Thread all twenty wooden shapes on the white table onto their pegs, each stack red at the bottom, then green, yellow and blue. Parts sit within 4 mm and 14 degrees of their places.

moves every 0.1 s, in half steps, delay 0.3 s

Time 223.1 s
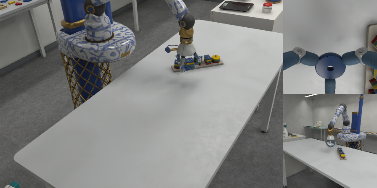C534 R547689578500600500548500588040t500473631i525514631m476515631e499569609

R583500568502490498500
R583500568502492498500
R583500566500494498500
R580500562500494500500
R574500557500494500500
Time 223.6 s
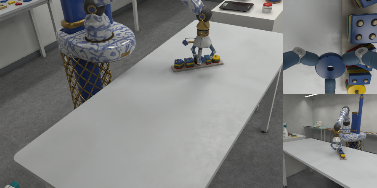C534 R569689597500600500540500592040t500473631i525514631m476515631e507579618

R554500542
R534500526
R516504512
R506506503
R502504500
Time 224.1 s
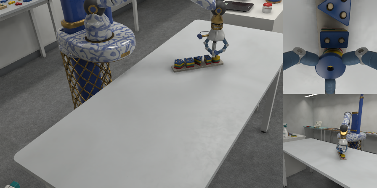C534 R588689612499600500535501594040t500473631i525514631m476515631e515595624

hold
hold
hold
R498502498t500506497m508494496
R498506498
R498510498
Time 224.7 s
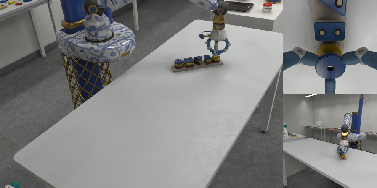C534 R591690614500600500535500594040t500473631i525514631m476515631e515599624

R498510498
R498510498
R500510500
R500510500
R498510500
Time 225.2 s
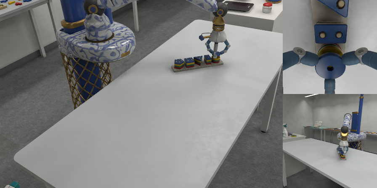C534 R590692613500600500535500594040t500473631i525514631m475514631e516599624

R498508500
R500504500
hold
hold
Rm508496497
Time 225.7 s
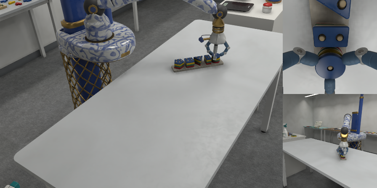C534 R590695614500600500535500594040t500473631i525514631m475514631e516600624

Rt500503499i496498499m504498499
Rt500499500i499500500m500499500
Ri501500500m499500500
Rt500498500i501501500
Rt500498500i502501501m499501501
Rt500497501i502501502m498502502
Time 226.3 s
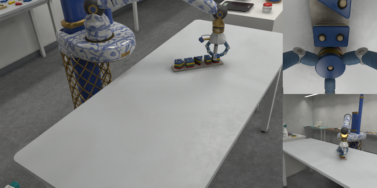C534 R590695613500600500535500594041t500472631i525514632m475515632e516601624

Rt500498501i502501502
Rt500498502i501501501m499501501
Rm499500500
Rt500499502m499500500
R500492500t500499501i501500500e499496508
R500480500
R496460501
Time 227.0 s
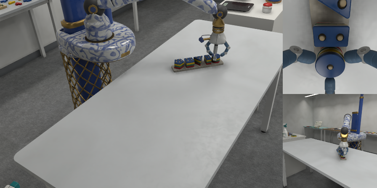C534 R590695613500600500535500594049t500468633i528516634m472516634e516601624

R492438499
R480418503
R462410505
R440414506
R424424506
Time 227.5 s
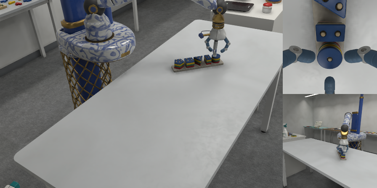C534 R589687614500600500535500594050t500467634i529516634m471516634e514595625

R412442507
R408466508
R414486509e448438517
R424494508
R442498503
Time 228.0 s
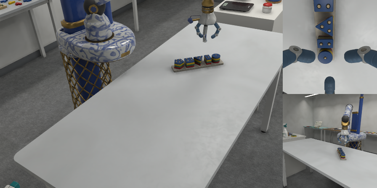C534 R573666615501600500535500594050t500467634i529516634m471516634e501568628

R462500501
R480500501
R492500501
R498500500
hold
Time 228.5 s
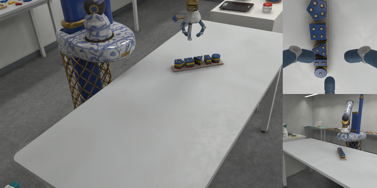C534 R556664616501600500535500594050t500467634i529516634m471516634e490556630

hold
hold
hold
hold
hold
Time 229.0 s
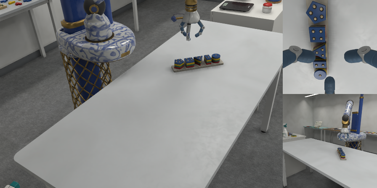C534 R555665616500600500535500594050t500467634i529516634m471516634e490556630

hold
hold
hold
hold
hold
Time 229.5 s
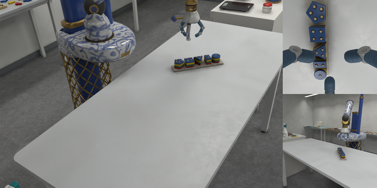C534 R555665616500600500535500594050t500467634i529516634m471516634e490556630

done
